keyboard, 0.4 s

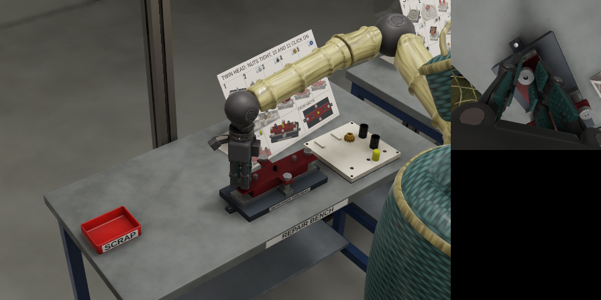R 41 1115 1341, 0 100 0, 21 -1 98, 21. Base. Camera 1211, 0 60 80, 100 0 0

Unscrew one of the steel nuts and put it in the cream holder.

> q10 x21
